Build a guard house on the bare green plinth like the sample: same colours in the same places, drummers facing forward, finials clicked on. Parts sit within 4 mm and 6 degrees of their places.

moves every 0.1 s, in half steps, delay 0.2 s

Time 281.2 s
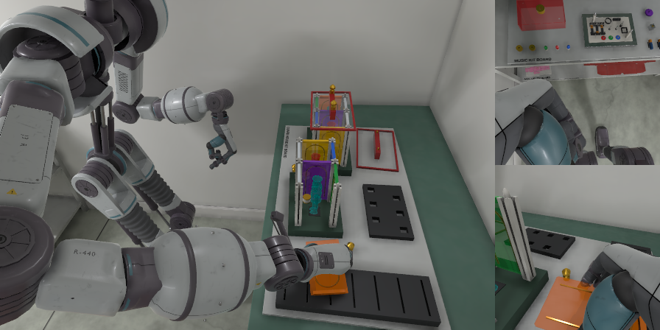C540 R534688376503587549600499495048t522509653i522601654m509554588e415585312 L448713505437566458429429495000t530445600i526440654m508446593e359678568

hold
Rm500500496
hold
hold
Rm500501498
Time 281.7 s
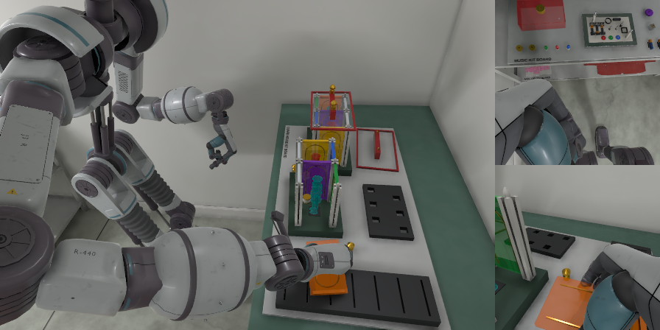C540 R534688376503587549600499495047t522509653i522600654m508554582e415585312 L448713505437566458429429495000t530445600i526440654m508446593e359678568

R500496500e502492499
R500490500
R501486502
R500480500
R500474500
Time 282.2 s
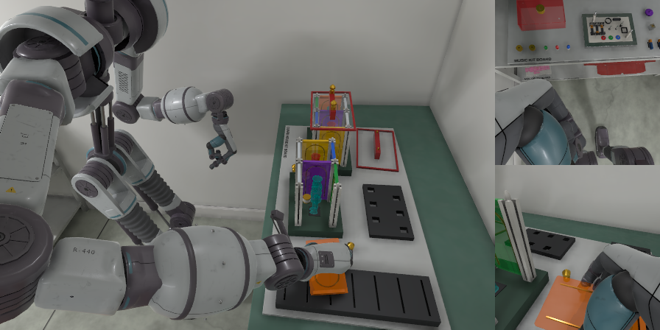C540 R534687376503587549600499495048t522509653i522600654m508555579e415584312 L448713505437566458429429495000t530445600i526440654m508446593e359678568

R500468500
R500466500
R500470500
R500476500
R500486500
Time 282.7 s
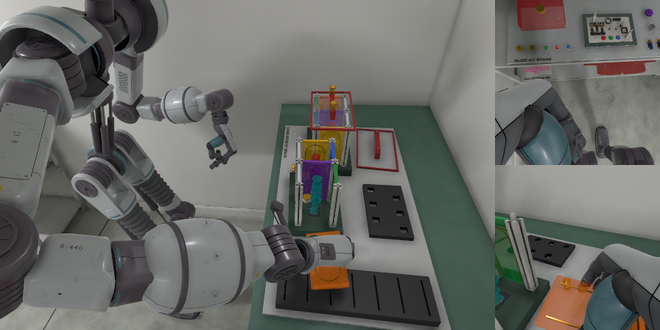C540 R534679376503587549600499495048t522509653i522600654m508555579e412582311 L448713505437566458429429495000t530445600i526440654m508446593e359678568

hold
hold
R501498502
R501496502498498501500
R501490502491494499500
R501484502485490499500
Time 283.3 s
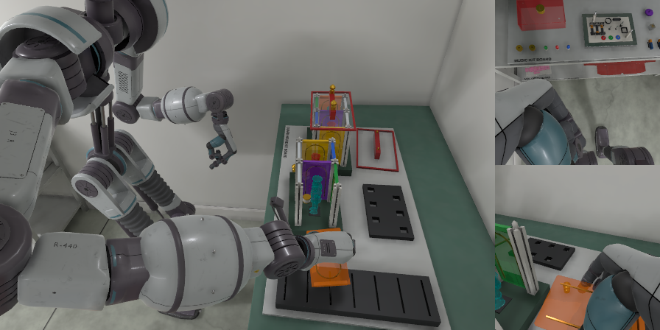C540 R534677376503587549600499495048t522509653i522600654m508555579e411581311 L448713505437566458429429495000t530445600i526440654m508446593e359678568

R503484501481486501500
R502486499480484499500
R501488497478482500500e514486503
R501490497478482500500e516482502
R503490497480484497500
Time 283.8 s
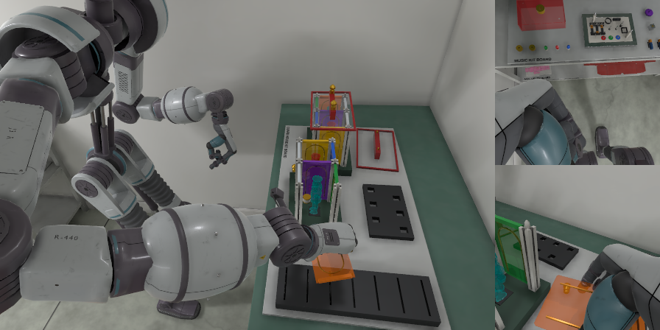C540 R534674376499592538600499505048t522509653i522600654m508555579e413579311 L448713505437566458429429495000t530445600i526440654m508446593e359678568

R500496496478484498500
R502492493478482498500
R502496493480482497500
R500498494481484495500
R500498494479484495500
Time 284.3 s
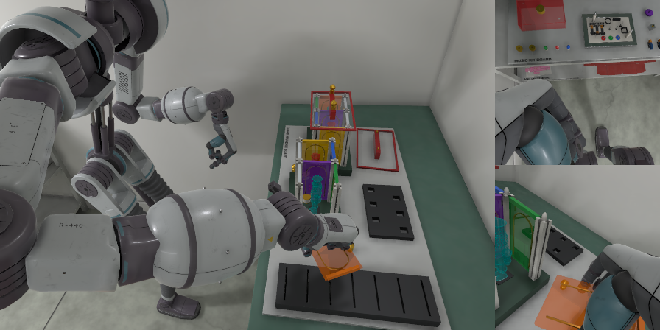C540 R535672374497598519598500521048t522509653i522600654m508555579e416576312 L448713505437566458429429495000t530445600i526440654m508446593e359679568

R500496494478484493500
R500496496480484493500
R500498494480482493500
R500498494480482493500t502524498m500501500
R500498494482484492500
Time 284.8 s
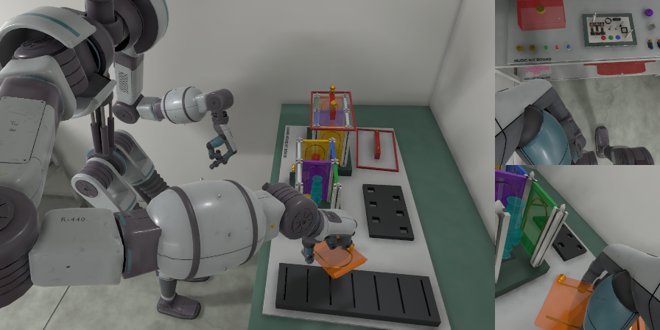C540 R535671372501600500594499535048t522509653i522600654m508555579e416575312 L448713505437566458429429495000t530445600i526440654m508446593e359679568

R499498492482484492500
R497500493481484490500
R498500494481484490500
R497500493481484490500
R499498492482482487500
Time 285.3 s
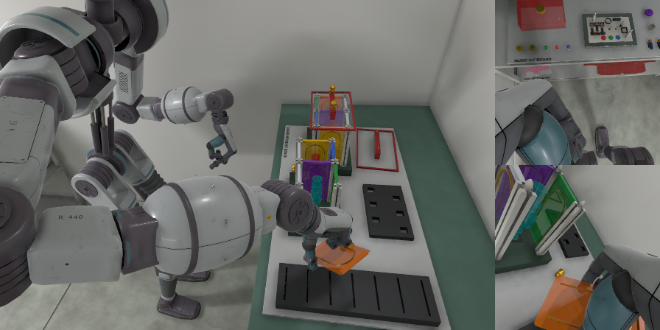C540 R535671369510598483587500550048t522509653i522600654m508556579e416575312 L448713505437566458429429495000t530445600i526440654m508446593e359679568

R499500492482482487500
R499500492482484487500e488494496
R496498491484484487500
R497498493484484487500
R497502493484484487500
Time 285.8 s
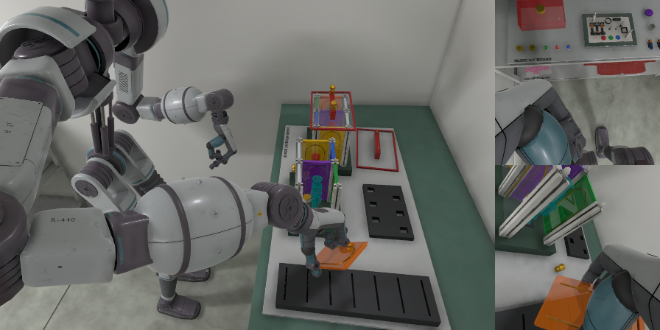C540 R535671366524592470578500563048t522509653i522600654m508556579e413575311 L448713505437566458429429495000t530445600i526440654m508446593e359679568

R498500490485484484500
R498500488485482484500
R496502491485482484500
R497500493487482483500
R496500491487484483500
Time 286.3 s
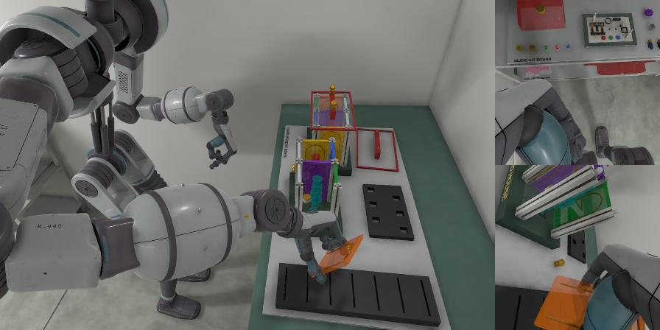C540 R535670363541583462567500574048t522509653i522600654m508556579e408577310 L448713505437566458429429495000t530445600i526440654m508446593e359678568

R496500489487484483500
R498502490487484482500
R498502488488484481500
R498502488489482483500
R498504488491482482500
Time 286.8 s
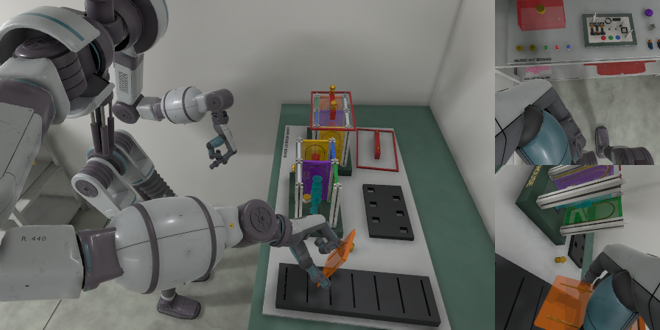C540 R535670361559571461555501583048t522509653i522600654m508556579e402579309 L448713505437566458429429495000t530445600i526440654m508446593e359678568

R498508488490484480500
R496510491491486482500
R498508494494488485500
R499508496495488487500e484524502
R499510498496490489500e488522502
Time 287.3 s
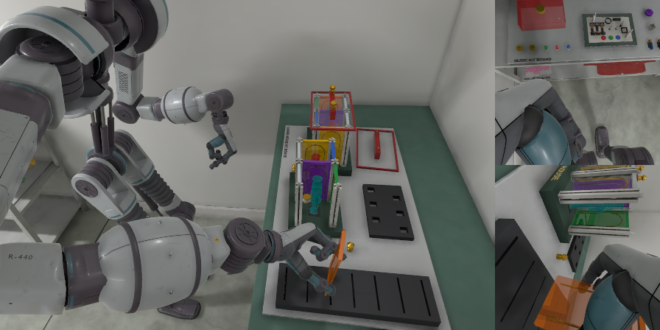C540 R535671358575556465542501591048t522509653i522600654m508556579e395585309 L448713505437566458429429495000t530445600i526440654m508446593e359678568

R500508500496492491500
R500508500496494491500
R499510498496494491500
hold
R500502500
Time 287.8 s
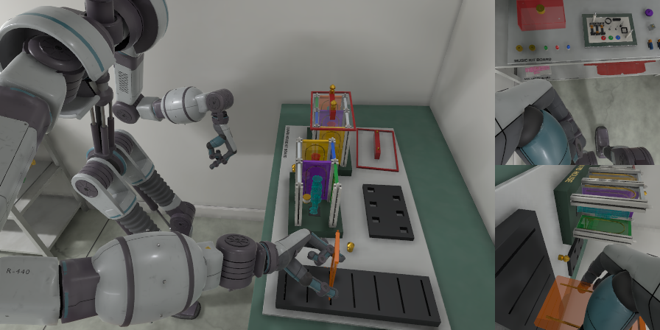C540 R536673358582548469535500594048t522509653i522600654m508556579e391592309 L448713505437566458429429495000t530445600i526440654m508446593e359678568

hold
hold
R500500500
hold
hold
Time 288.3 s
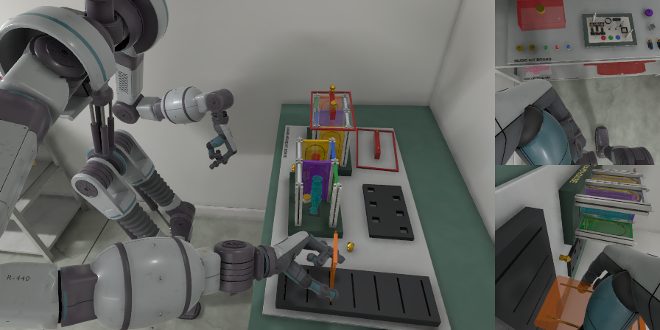C540 R536674358584546470533500594048t522509653i522600654m508556579e389595310 L448713505437566458429429495000t530445600i526440654m508446593e359678568

R500500500502498499500
R500500500503496501500
R499502498505498502500
R503500497505498502500
R502504499505498502500
R503500501504496500500e482538509
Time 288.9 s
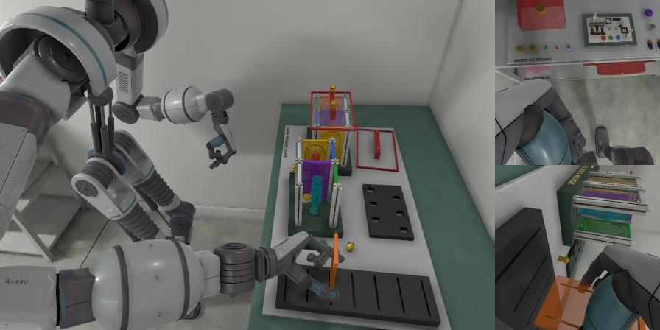C540 R536674358584547473532498595048t522509653i522600654m508556579e388597310 L448713505437566458429429495000t530445600i526440654m508446593e359678568

R498502494505498502500e473548513
R496504489e478536510
R496500491e487516505
hold
hold
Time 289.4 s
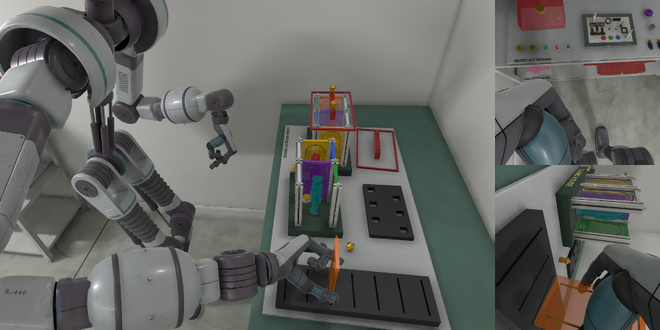C540 R535674357584549476530495595048t522509653i522600654m508556579e383607313 L448713505437566458429429495000t530445600i526440654m508446593e359678568

hold
hold
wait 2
R503500501
hold
hold
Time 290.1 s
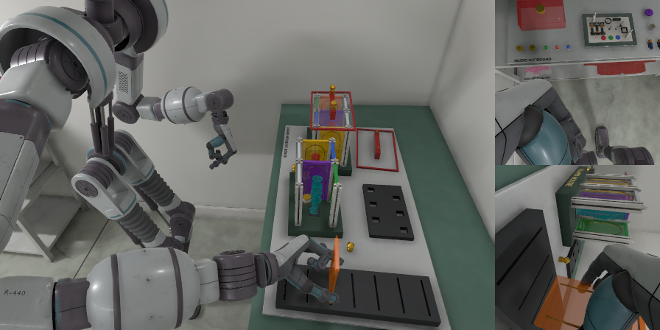C540 R535674356584549476530495595048t522509653i522600654m508556579e382607313 L448713505437566458429429495000t530445600i526440654m508446593e359678568

hold
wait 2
R498504501
hold
R500504500502502499500
R502504499
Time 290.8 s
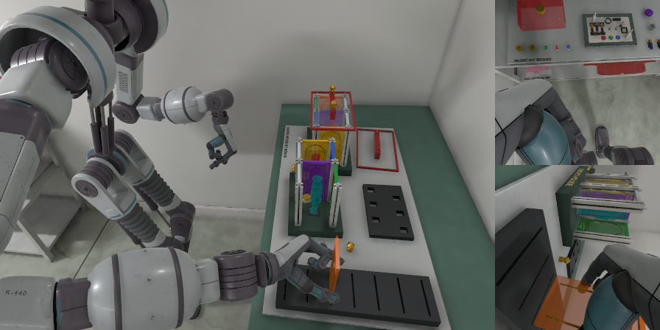C540 R535675357584549476530495595048t522509653i522600654m508556579e382607313 L448713505437566458429429495000t530445600i526440654m508446593e359678568

R500506500500500500500
R500504500
R500504500
R500500500
hold
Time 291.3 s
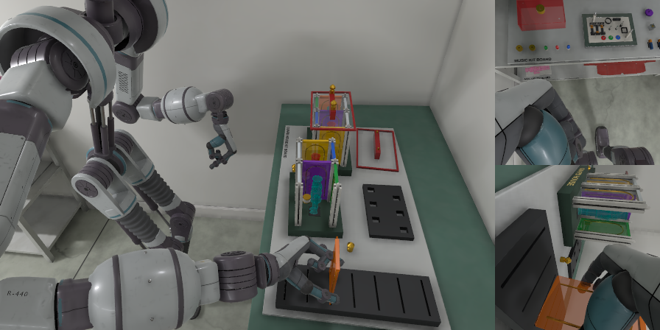C540 R536676357584549476531495595048t521510653i522600654m508556579e382608313 L448713505437566458429429495000t530445600i526440654m508446593e359678568

hold
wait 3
R500498500
R500494500
hold
hold
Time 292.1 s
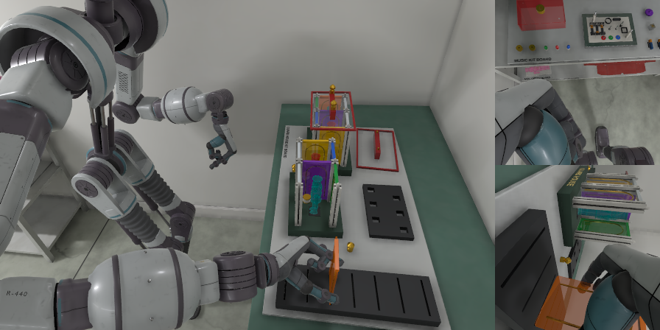C540 R535675357584549476531495595048t522509653i522600654m508556579e382608313 L448713505437566458429429495000t530445600i526440654m508446593e359678568

hold
R500498500
hold
R500498500
hold
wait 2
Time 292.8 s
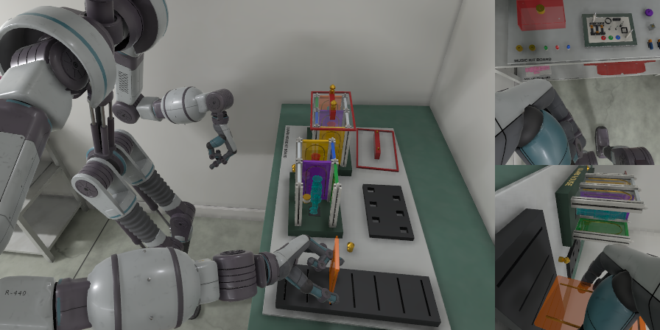C540 R535675357584549476531495595048t522509653i522600654m508556579e382607313 L448713505437566458429429495000t530445600i526440654m508446593e359678568

R498502501
R498504501
R500504500
R500504500
R500504500
R500504500
R500506500
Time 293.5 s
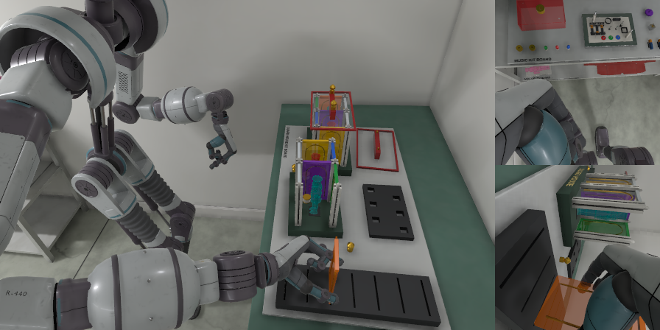C540 R535675357584549476531495595048t522509653i522600654m508556579e382608313 L448713505437566458429429495000t530445600i526440654m508446593e359678568

R500500500
hold
Rt504523498i501482499
hold
hold
